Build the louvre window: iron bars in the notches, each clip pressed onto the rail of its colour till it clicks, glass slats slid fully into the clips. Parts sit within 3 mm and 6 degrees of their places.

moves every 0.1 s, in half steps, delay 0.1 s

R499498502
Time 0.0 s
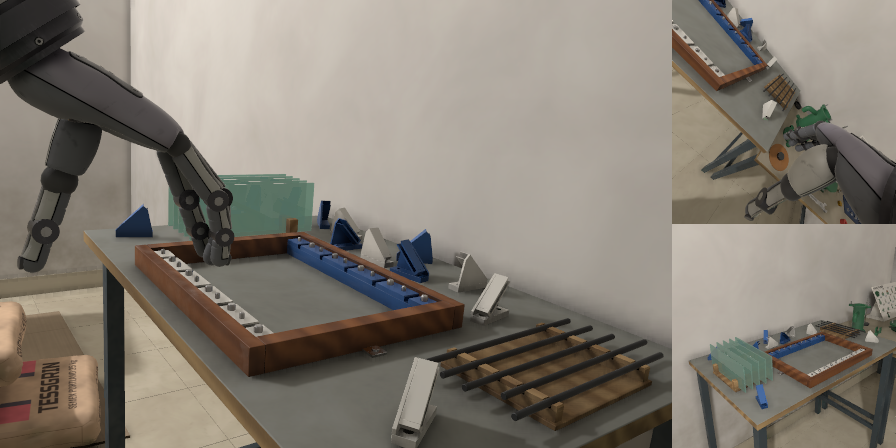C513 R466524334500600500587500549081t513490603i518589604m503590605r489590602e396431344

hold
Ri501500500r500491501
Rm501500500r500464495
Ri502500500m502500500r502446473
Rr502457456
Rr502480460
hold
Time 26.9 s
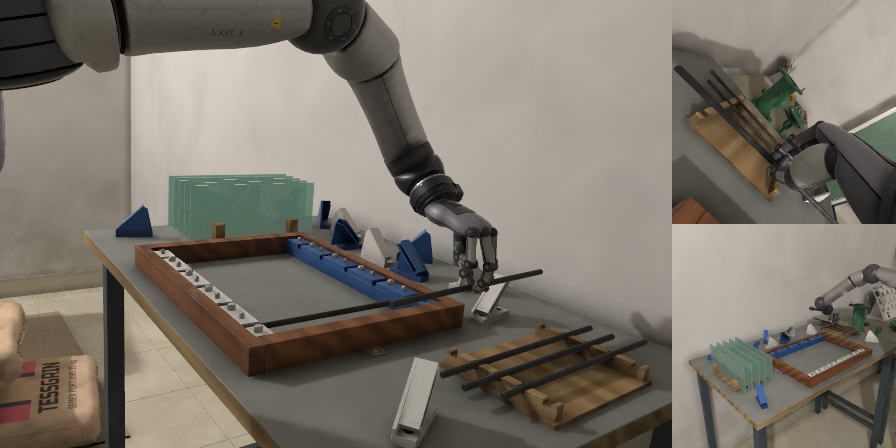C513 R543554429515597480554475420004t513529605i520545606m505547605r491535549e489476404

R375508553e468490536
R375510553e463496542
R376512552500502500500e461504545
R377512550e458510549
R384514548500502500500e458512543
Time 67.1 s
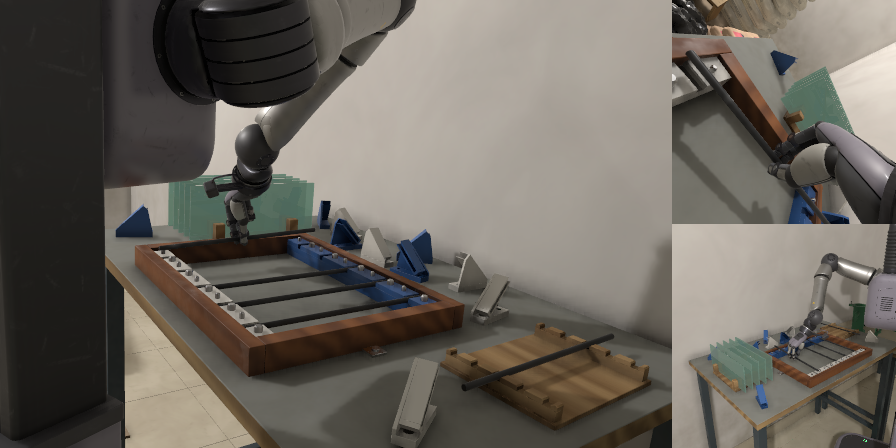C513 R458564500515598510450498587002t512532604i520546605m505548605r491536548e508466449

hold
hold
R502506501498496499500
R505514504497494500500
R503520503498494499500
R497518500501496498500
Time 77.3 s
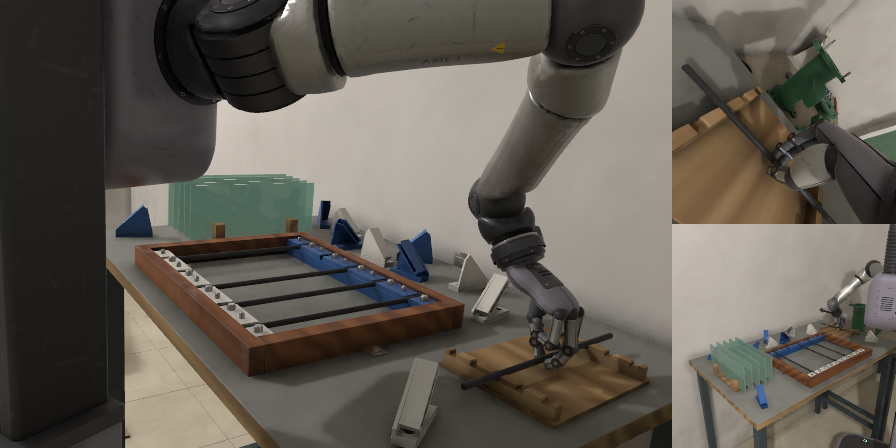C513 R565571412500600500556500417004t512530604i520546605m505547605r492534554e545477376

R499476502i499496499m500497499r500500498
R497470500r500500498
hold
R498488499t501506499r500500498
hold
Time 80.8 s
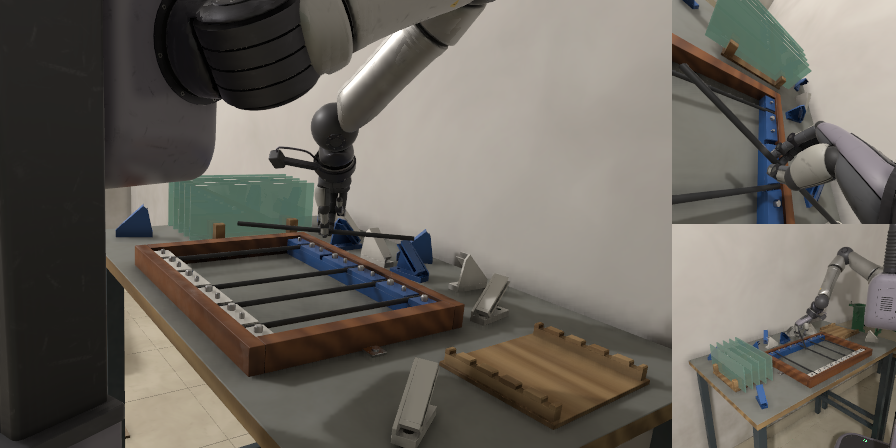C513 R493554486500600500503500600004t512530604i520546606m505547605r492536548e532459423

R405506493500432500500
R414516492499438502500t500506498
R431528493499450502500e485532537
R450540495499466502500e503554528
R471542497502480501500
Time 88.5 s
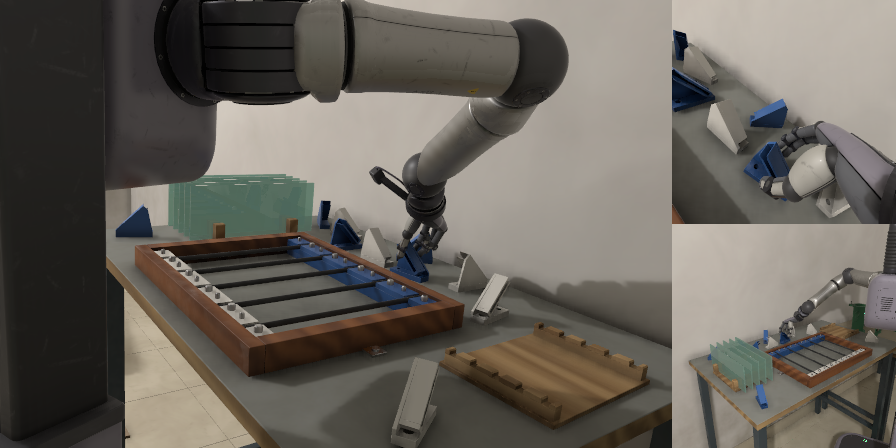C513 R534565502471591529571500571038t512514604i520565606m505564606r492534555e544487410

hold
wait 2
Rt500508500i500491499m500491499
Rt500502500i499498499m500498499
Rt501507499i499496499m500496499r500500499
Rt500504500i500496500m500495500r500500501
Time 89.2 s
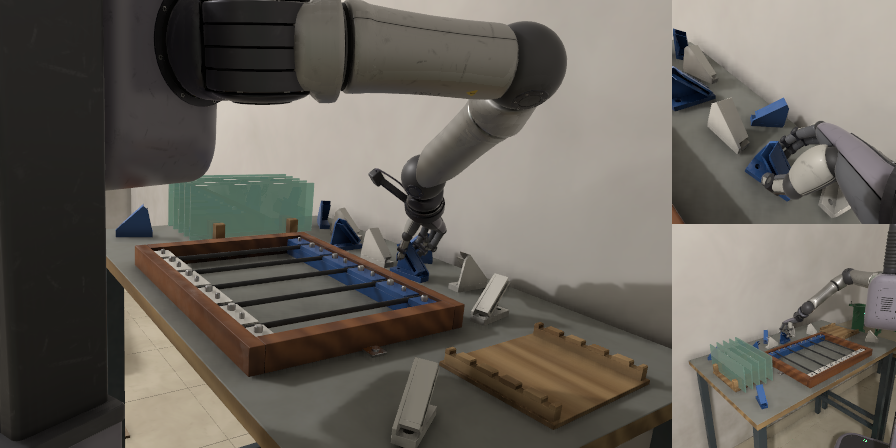C513 R534566503471591529571500571030t512518604i520560605m505560605r492534555e544487410

Ri500497500m500496500
Rt500503500i500497500m500496500r500500501
Rt500504500i500496500m500501500
Rt500499500
Rt500500499i500501500m500499500
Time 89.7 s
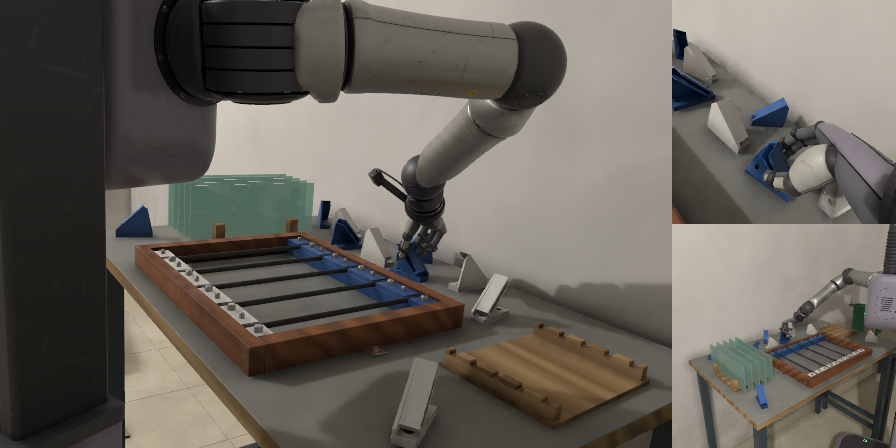C513 R534565503471591529571500571022t513522605i520556605m505557605r492534556e544487410

Rt500505499i499500500m500497500r500500499
Rt501510498i499498499m500495499r500500497
Rt501511498i499496499m500494498
R498486499i500495499
R498464499t501510498i500494499m500494498r500500498
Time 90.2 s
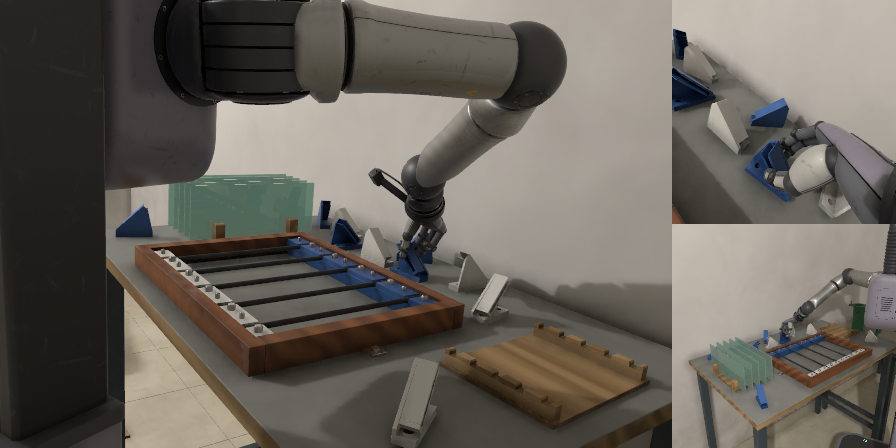C513 R534565503471591529571500571020t513524604i519557605m505556605r492534553e544487410

R483440505500502500500r500500498
R456428513500504500500r500500498e494454508
R426432525500508500500r500500498
R400446535500510500500
R385462538500512500500r500500498
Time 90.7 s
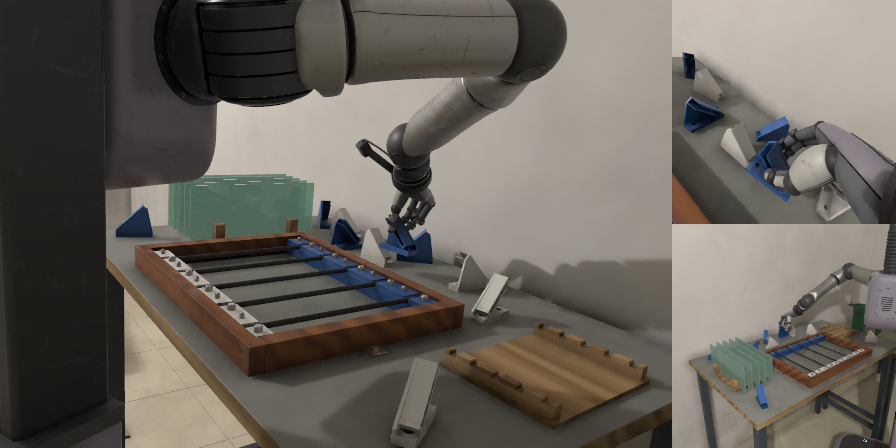C513 R526553506472591530573500568020t513524604i520556605m506555605r492534550e543480411

R378470540500514500500
R376476539500514500500
R378478540500512500500r500501498
R385486538500512500500
R398498534500510500500
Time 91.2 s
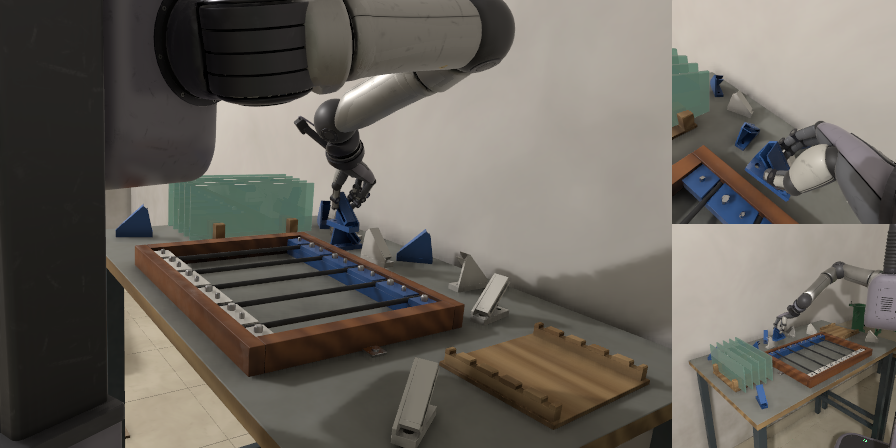C513 R500547515475591532579500561019t513524604i520556605m506555605r492534548e535477429

R419514524500508500500
R445530517501506498500r500501499
R467534509e479532526
R486530504e487526516
R494520501e495516506
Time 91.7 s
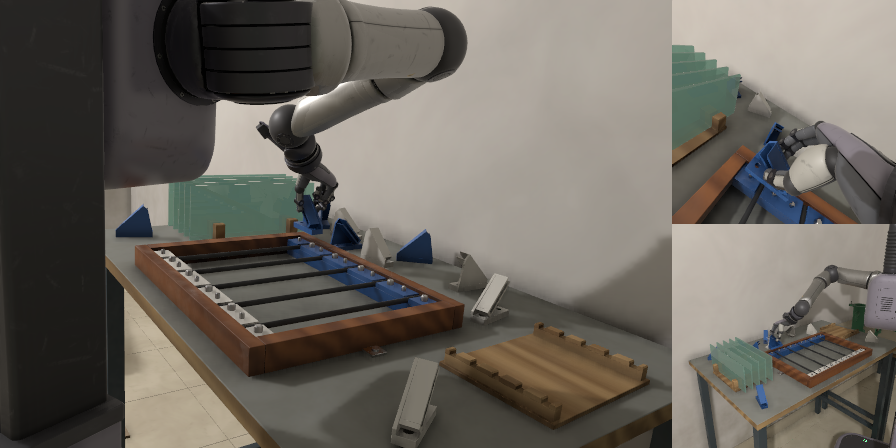C513 R486552520477591534583500556019t513524604i520556605m506555605r492536546e524482442

Re497506503
R498502499
hold
hold
hold
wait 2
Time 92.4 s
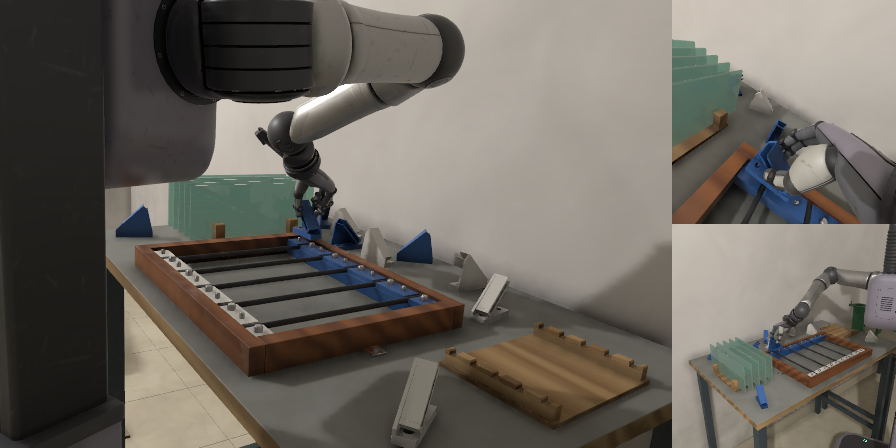C513 R486554520477591534582499557019t513524604i520556605m506555605r492536546e524483442

R498498496
hold
hold
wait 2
R499504502497498503500
R500508503496496505500
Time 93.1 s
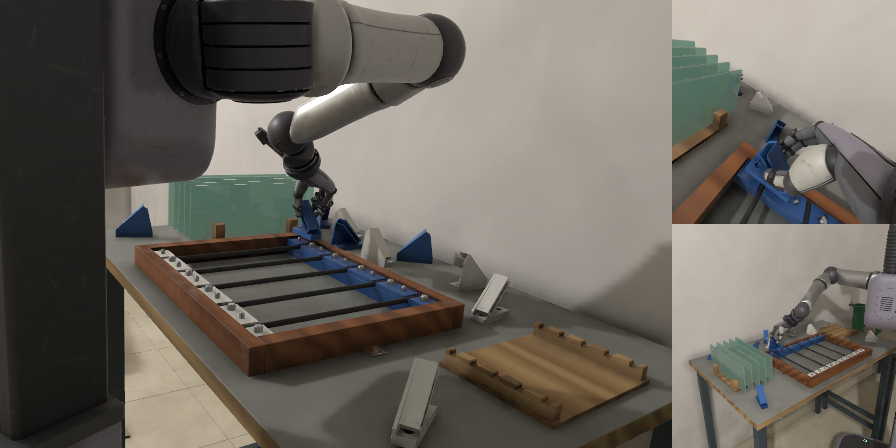C513 R486554520477591533582500557019t513524604i520556605m506555605r492536546e524483442

R502514501495494503500
R500518500496496502500
R498516499
R498512499
R498506499
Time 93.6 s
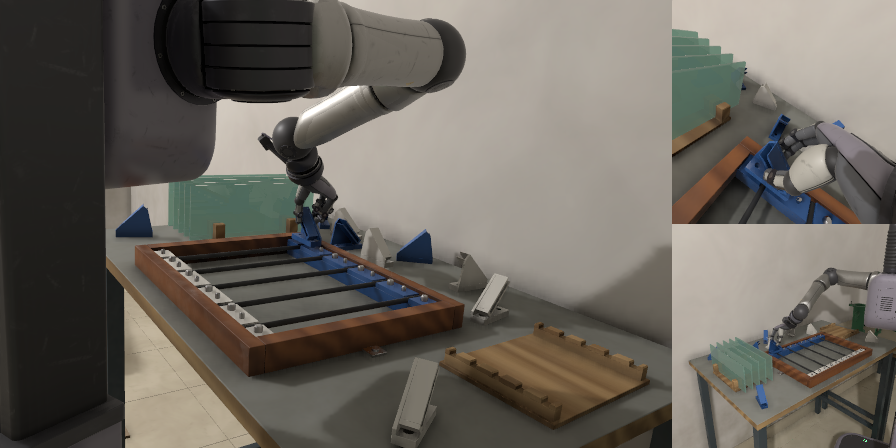C513 R486557520474592530581503559019t513524604i520556605m506555605r492536546e524484442

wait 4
Rt500505499i500498499m500497499
Rt500499500i500499500m500499500
Rt500498500i500501500m500502500
Rt500497500i500503500m500503500
Rt500497500i500504500m500504500
Rt500493500i500508500m500507500r500499502
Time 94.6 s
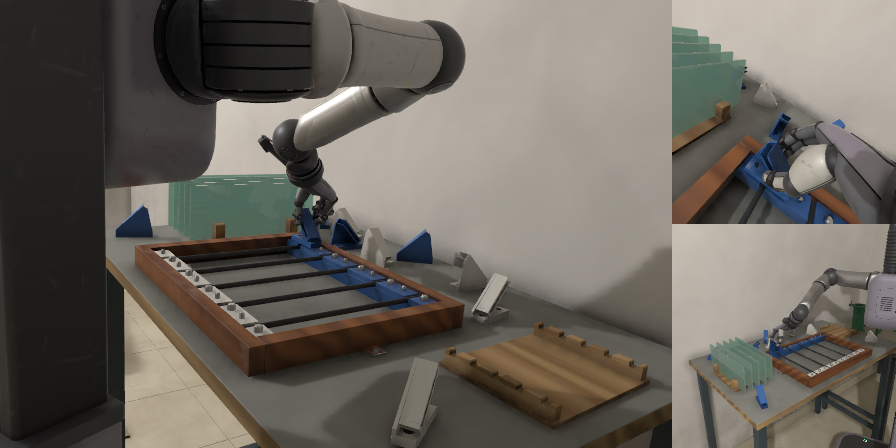C513 R486558520474592530581503559025t513521605i520558605m506558605r492536546e524484442

Ri500506500r500499504
Rr500499504
Rr500499505
Rr500499505
R502496494502500501500
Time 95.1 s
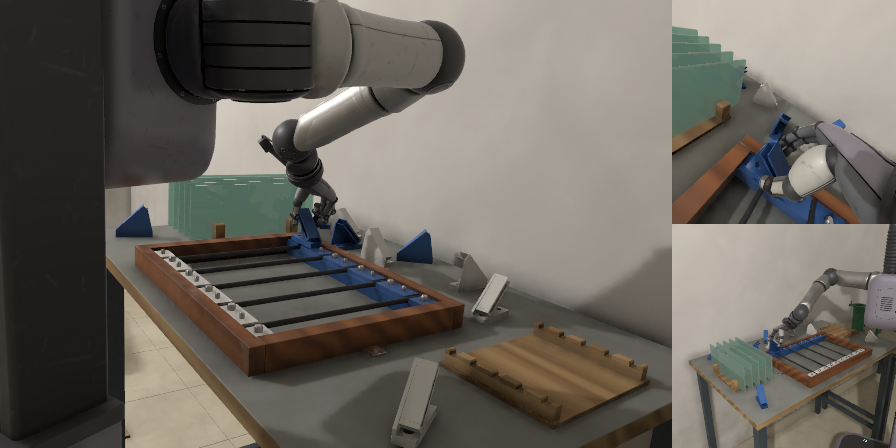C513 R486558520474592530581503559037t513515605i520565605m506564605r492534553e524485442

R511492483507504501500
R524490480510506500500r500500501
R534492484508506499500
R534500496
R528508507503502500500
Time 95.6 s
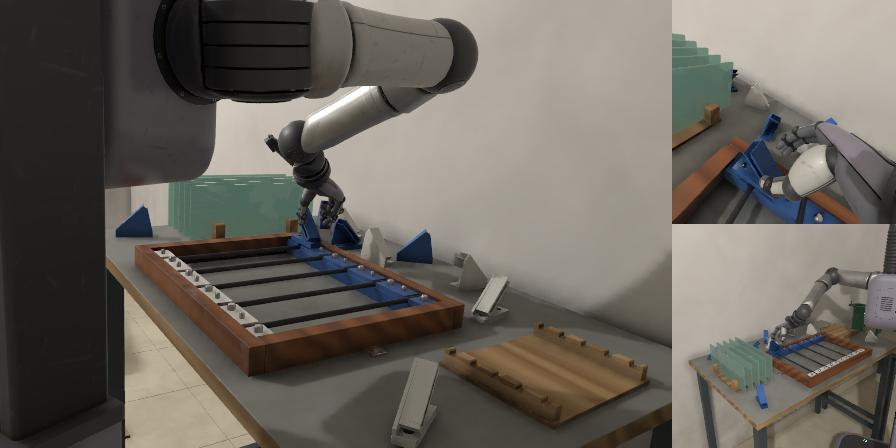C513 R490556517475590536583500556038t513514605i520565605m506564605r492534555e528484439

R518518512
R506526512
R497534510
R490540512
R487542516
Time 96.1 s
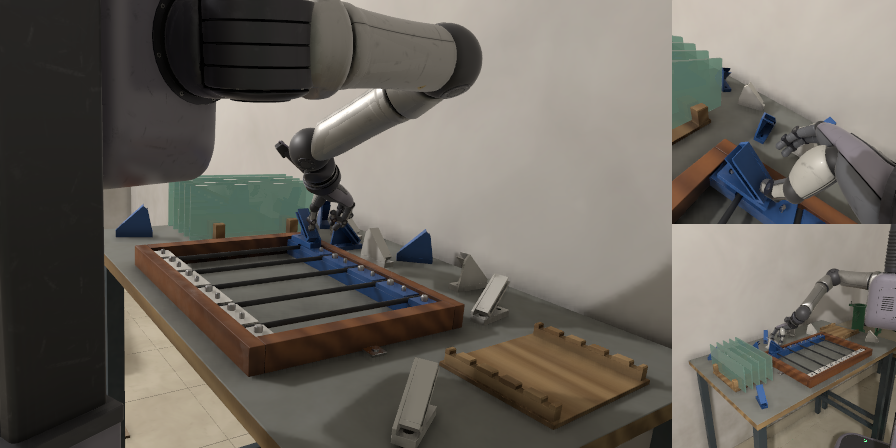C513 R494559518475589537583500556039t510513604i520565605m506564605r492534555e528486438

R487544516t504502501
R487544516t505502501
R498506512498500499500i500501500m500501500
R498506512498500499500t506502502
hold
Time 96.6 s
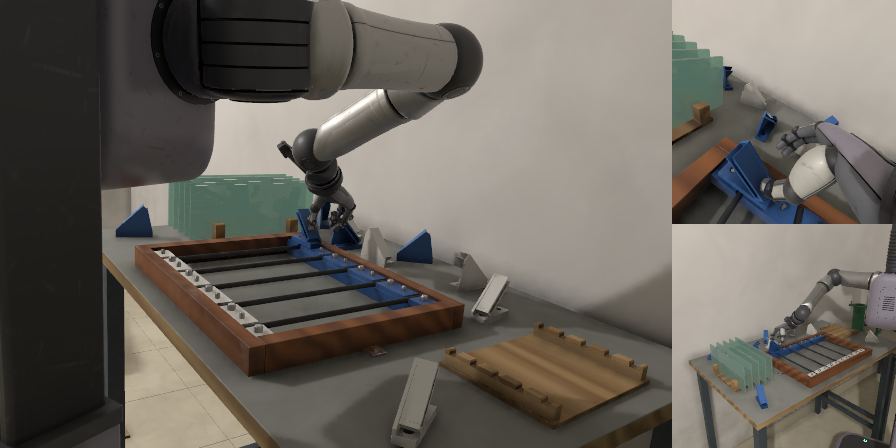C513 R494559518472589536582503557040t510512604i520565605m506565605r492534555e529486438

R495508506501502498500t508505501
Rt510506501
Rt510506500
R495506506t511506500
R495506503t511507500
R496504505t511507500
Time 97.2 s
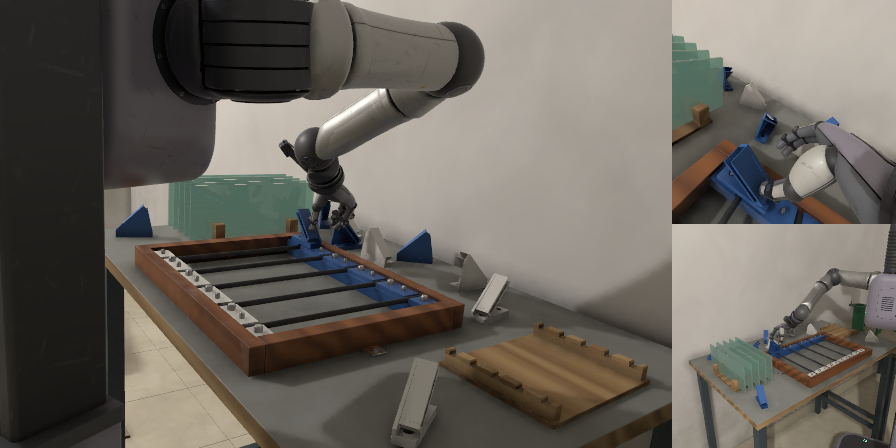C513 R495559519472589536582503558042t509511605i520565605m506565605r492534555e529485437

R496502502t511508499
Rt511508499
R496500502
R497500500t509507499
R497500500
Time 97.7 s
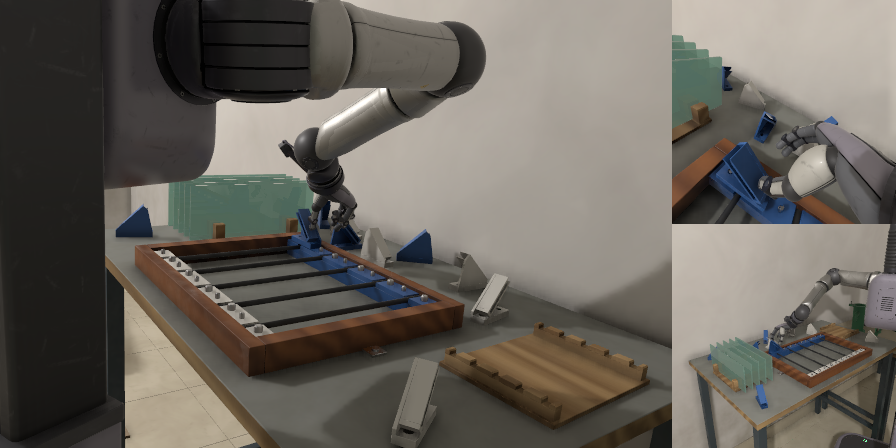C513 R495559518473589536582502557039t514514605i520565605m506565605r492534555e530485437

R498500499t506504499
R497496500t504503500
R496486499501502496500t501501500
R493478499t499500500
R494478498501502496500t495496500
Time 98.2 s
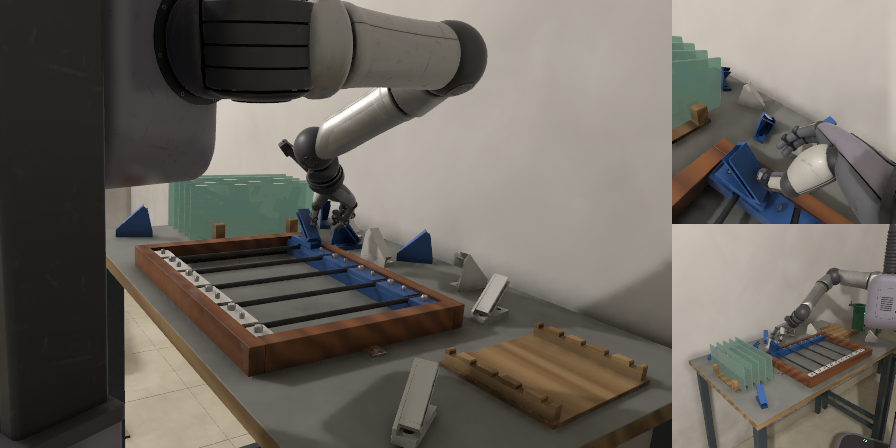C513 R495558518473589536582502557034t520518604i520565605m506565605r492534555e530484437

R496484499t494496500
R497492497500502497500t494496500
hold
hold
hold
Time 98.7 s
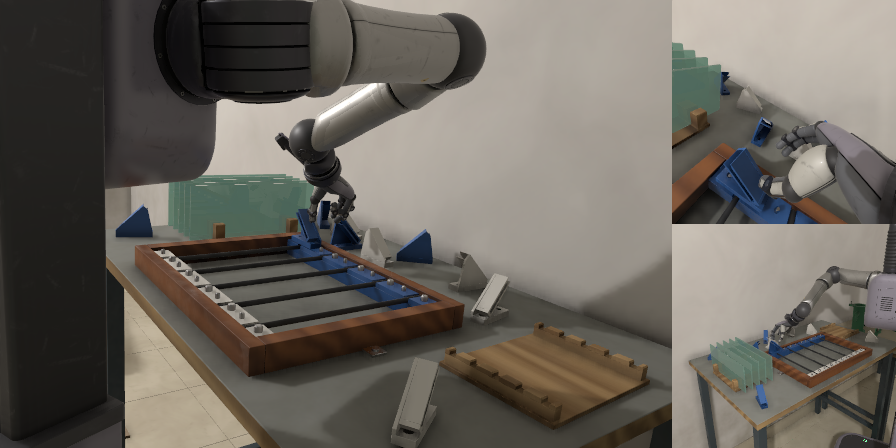C513 R495555518476590537583499556039t513514604i520565605m506565605r492534555e529483437

hold
hold
hold
R500500500
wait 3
R512486504498492496500t500501500m499499500
R527474509495482491500i500499500
R551470516489468481500
R571476521484456475500
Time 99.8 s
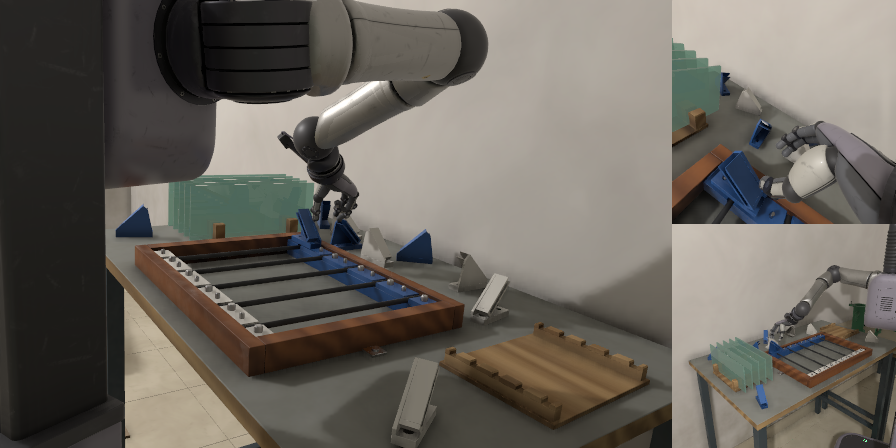C513 R497553518477591535581498559038t513514604i520565605m505565605r492534555e530481436

R582482525484448469500
R588486528484444469500t500499500
R588488528482444468500
R588488528482444468500
R587488529484444466500e488492511
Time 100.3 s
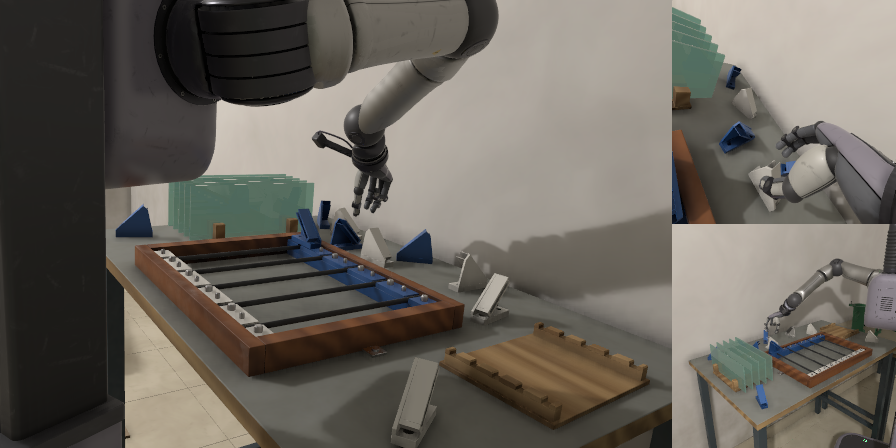C513 R515550523487598515552493585038t513514604i520565605m505564605r492534555e530473433

R583490528485446467500e497516510
R575494525487452472500
R565500519489456476500
R553508514491464480500
R540514511491472482500
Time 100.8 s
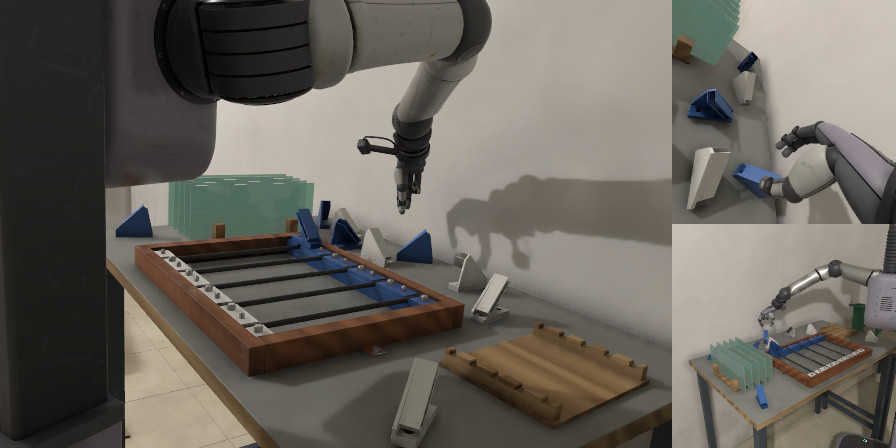C513 R534549528506600503514497599038t513514604i520565605m505564605r492534555e530476435

R523516506
R509516502497492495500
R500510500500496497500
hold
hold
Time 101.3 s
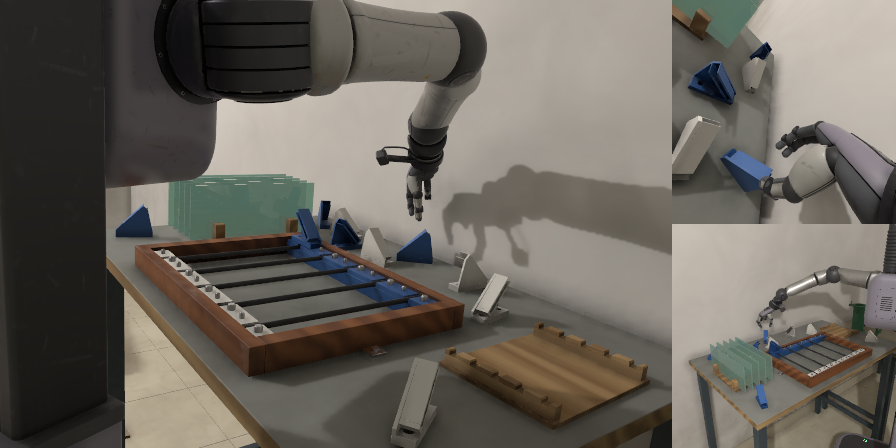C513 R540552529513599499501500600038t513514604i520565605m505564605r492534555e529482437

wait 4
R498496499
hold
hold
hold
R500512500500506500500
R502526501500512500500
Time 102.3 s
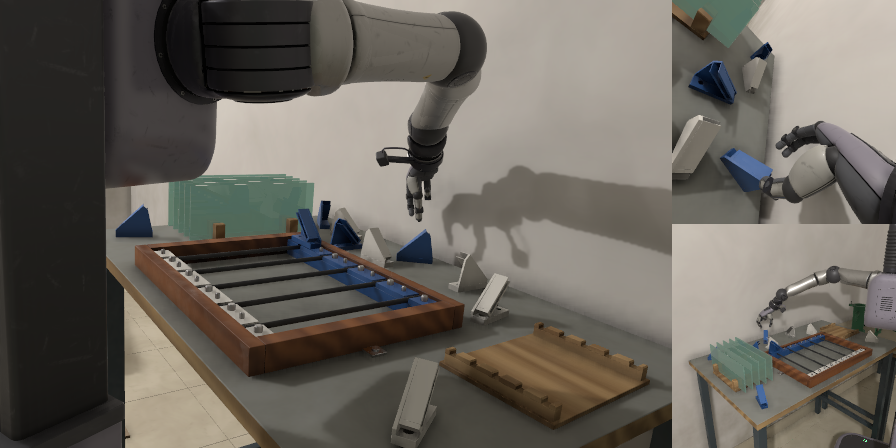C513 R540552530514599500501500600038t513514604i520565605m505564605r492534555e529482437

R503542500500512500500
R504548501500510500500
R506546499
R504538498
R501528498
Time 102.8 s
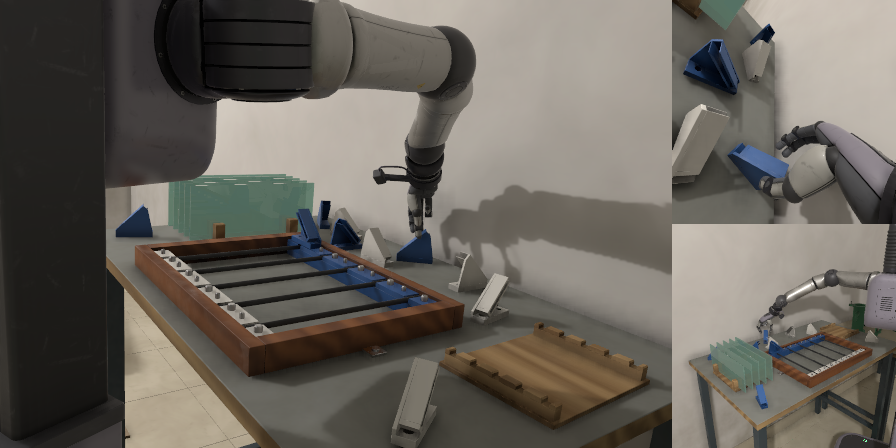C513 R541562530513599499508500600038t513514604i520565605m505564605r492534555e527486440

R501518498
hold
R498502499
hold
hold
hold
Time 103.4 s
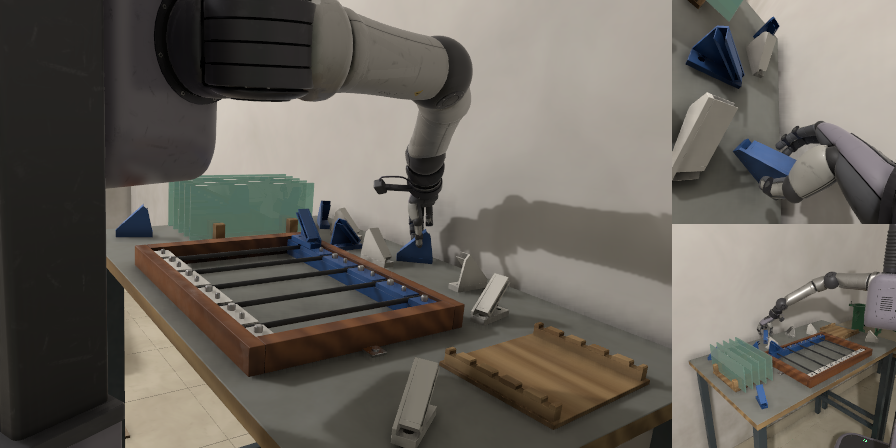C513 R542565529514599499508500600038t513514604i520565605m505564605r492534555e527489440

R497498500t500504500i500496500m500496500
Rt500511500i500488500m500488500
Rt500511500
Rt500502500i499499500m500499499
Rt501506499i499499499m500498498r500500499
Rt501510498i499497499m500496498r500500497
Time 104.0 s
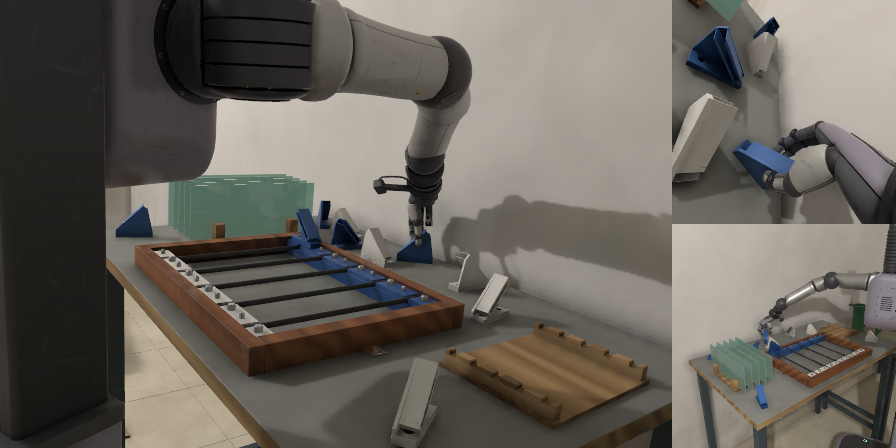C513 R542565530514599499508500600023t513521604i520557605m505556605r492534555e527489440

R498494499t501511498i499495499
R498472499i499494499m500494499
R497444497r500500498
R491414495500492500500t500510497m500494498r500500498e519452477
R483400489500478500500r500500498e528454466
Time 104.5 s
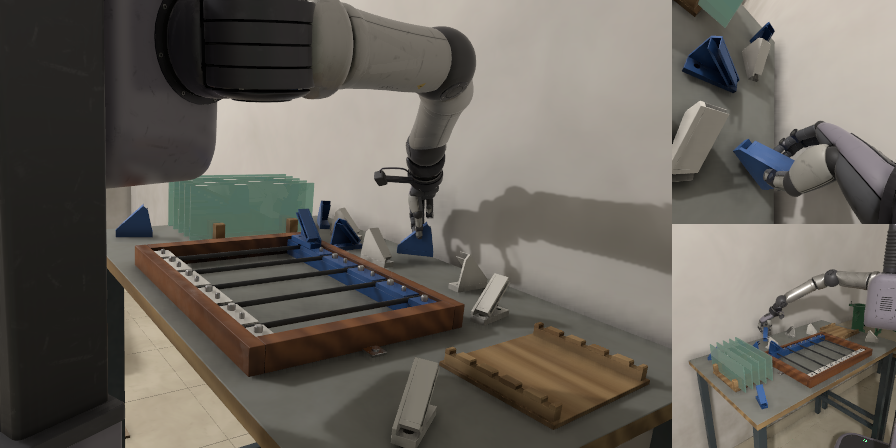C513 R542560530514599499508500600020t513523604i519556605m505555605r492534551e527486440

R470414483500458500500r500500498e532472457
R459440475500442500500e534492455
R450466470500432500500r500501498e532516464
R447480470500428500500
R447486470502426501500
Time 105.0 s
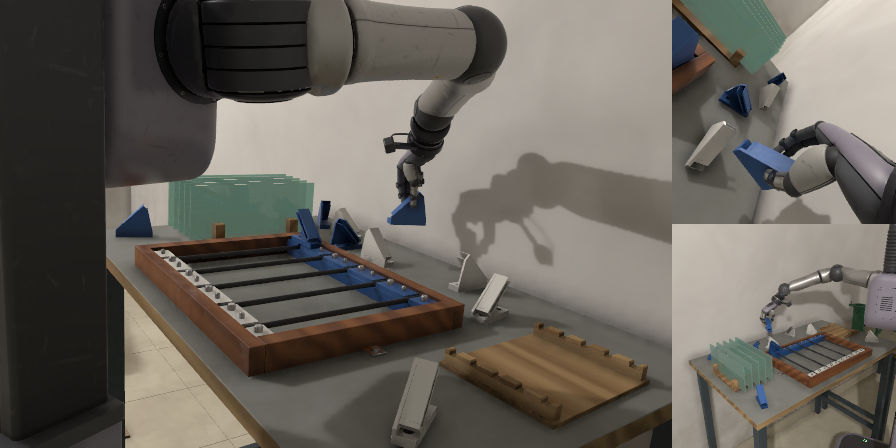C513 R534545525513599504471500596020t513523604i519555605m505555605r492534549e534481431

R448488469502426501500
R448488469500426500500i500495499r500501499
R448488469500426500500
R447488470500426500500
R449488471500426500500
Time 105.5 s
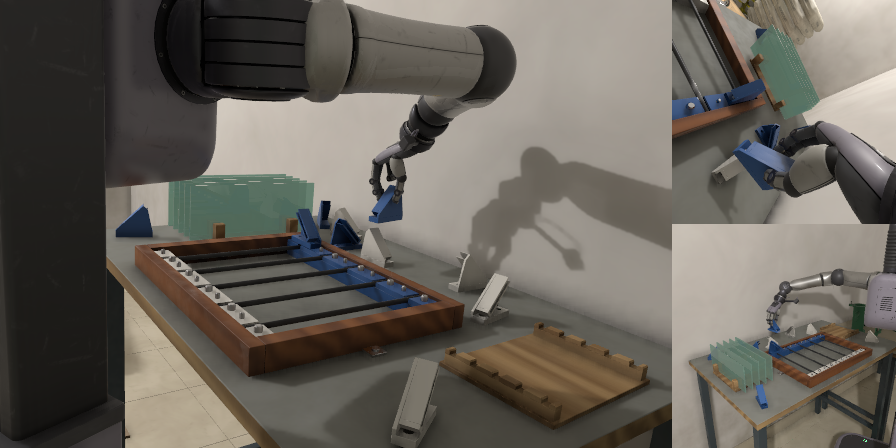C513 R523543519509599510424500565020t513523604i520555605m505555605r492535547e536487428

R449488471500428500500
R449488471500428500500
R447488470500428500500
R448488469500426500500
R450488470500426500500
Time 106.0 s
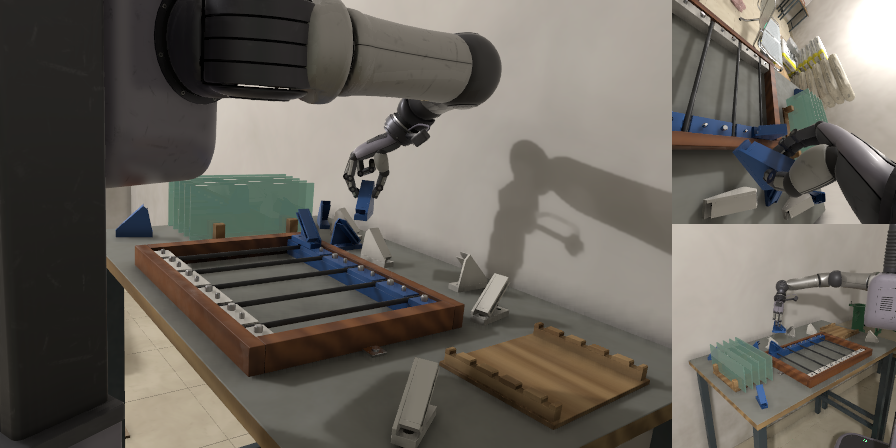C513 R510540512501599514400500509020t513523604i520555605m505555605r492536547e533488434

R449490471500428500500
R449494471500428500500
R450504473500432500500
R458526476500440500500
R465550480500452500500e474538526
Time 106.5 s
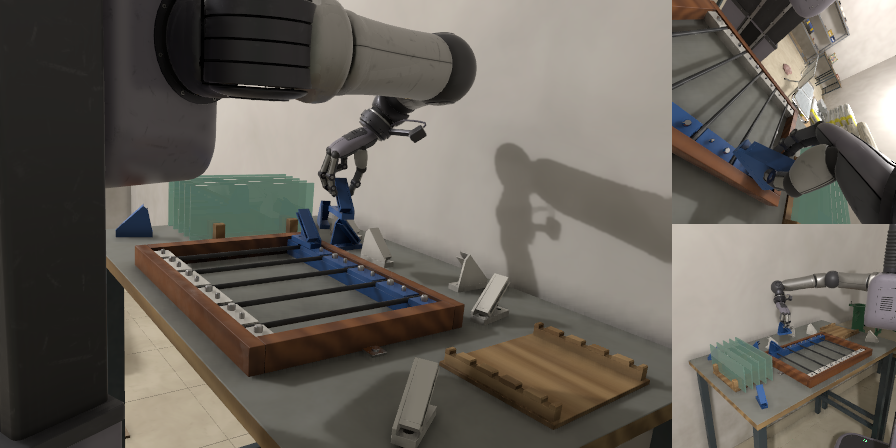C513 R500541506493599513410500457020t513523604i520555605m505555605r492536547e526489441

R477562487500468500500e480546515
R486560492500484500500
R495544496
R496530499
hold
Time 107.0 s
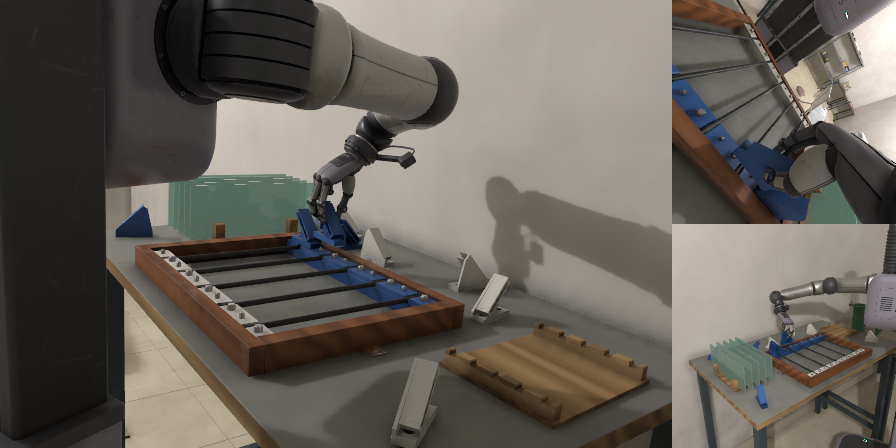C513 R497552504492599511417499444020t513523604i520555605m505555605r492536547e524495443

R497506500
hold
hold
R498498499
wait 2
R500504497498496499500
R501510496498494499500
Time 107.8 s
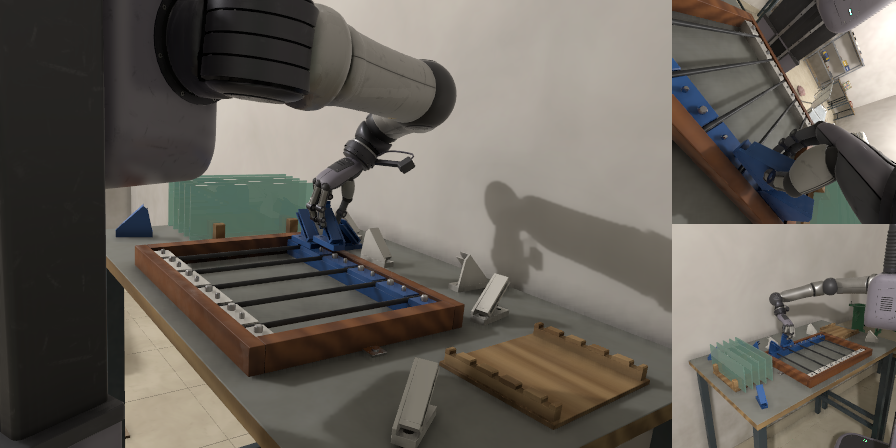C513 R497554504492599511417499444020t513523604i520555605m505555605r492536547e523496443

R500514497498494499500
R500516497
R497514497
R497510497
hold
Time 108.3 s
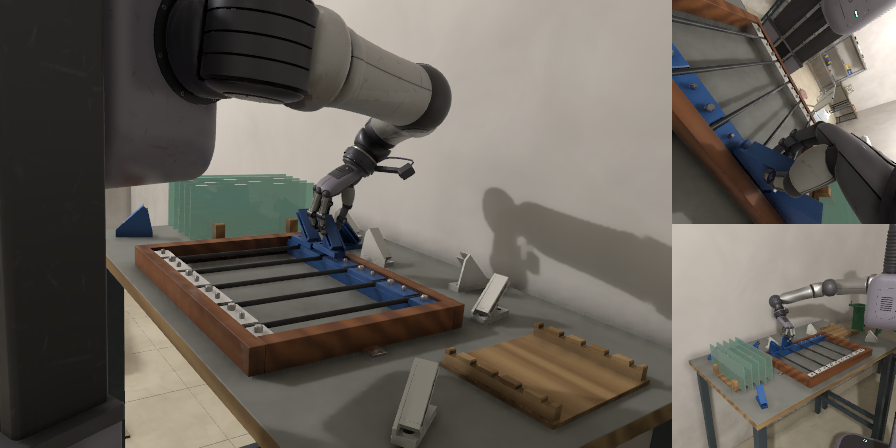C513 R497557504492599510419499442020t513523604i520555605m505555605r492536547e522498444

hold
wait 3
R498500499t500505499i500497499m500497499
Rt500501500i500499500m500499500
Rt500499500i500502500m500502500
Rt500497500i500503500m500503500
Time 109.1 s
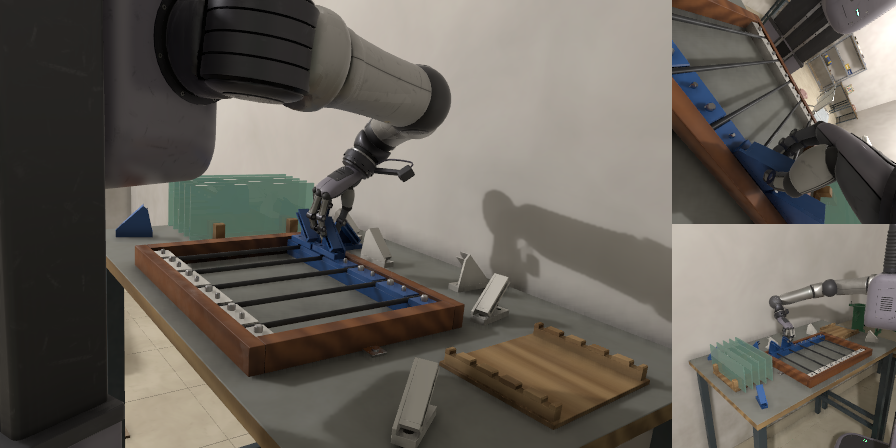C513 R497557504492599510419499442021t513522604i520556605m505555605r492536547e522498444

Rt500496500i500504500m500504500
Rt500493500i500508500m500507500r500499502
R497498500r500499504
Ri500504500m500505500r500498505
Rm500502500r500499505
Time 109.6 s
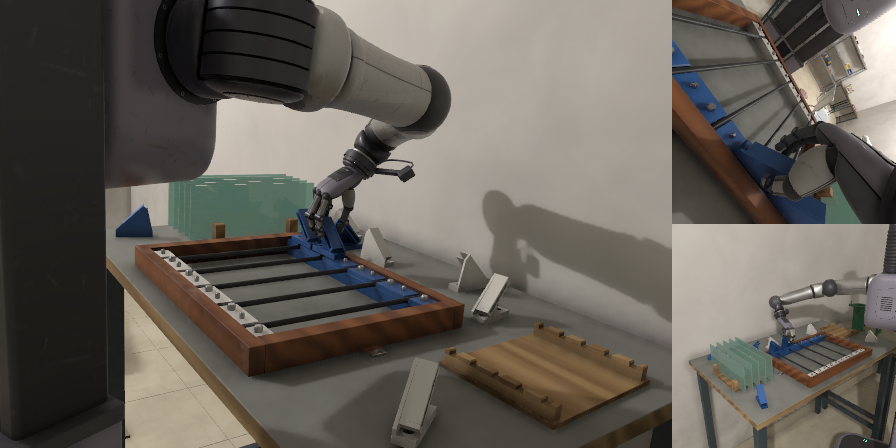C513 R497558504492599510419499442035t512516604i520564606m505563605r492535549e522498444

Rr500500504
R500498497502500501500r500500503
R502496494506500505500
R503496490512502507500
R506496487515502510500
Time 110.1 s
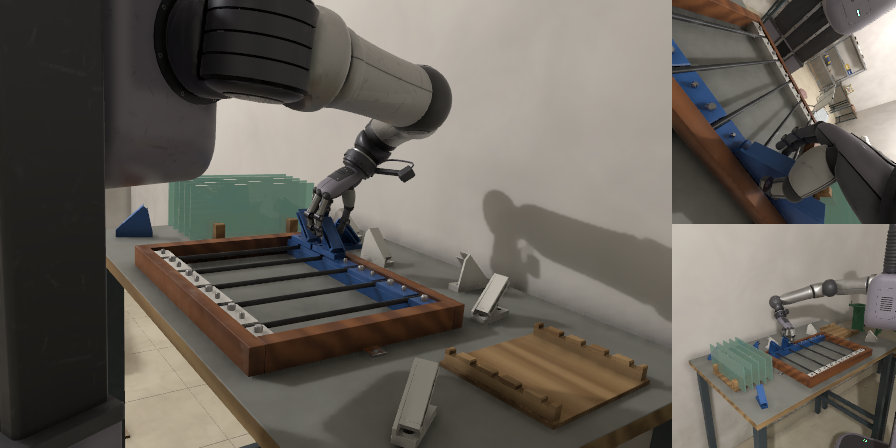C513 R497557503491599511419499442038t512514604i520565606m505565605r492534555e522498443

R506496487517502511500
R506496487517500511500
R504496488517502511500
R503496487515502510500
R503496487515502510500
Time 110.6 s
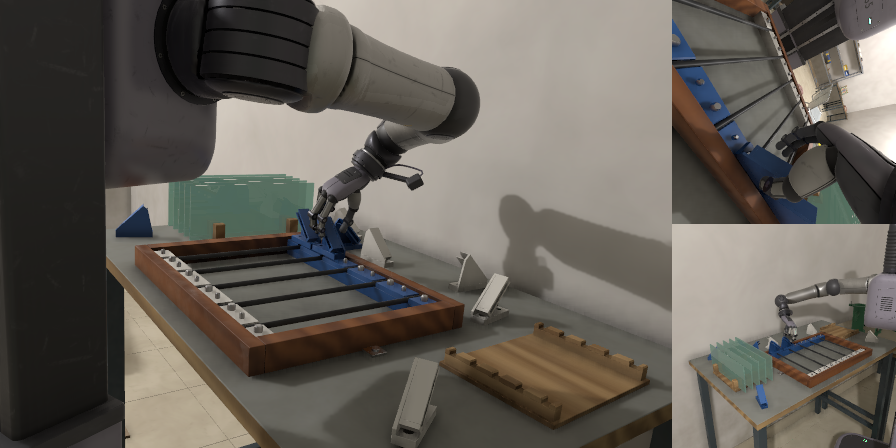C513 R498557501483596524418500442038t512514604i520565606m505565605r492534555e530499435

R503496487515500510500
R500498484514500511500
R491498480512502510500
R479504475e518516465
R473510476e512514476
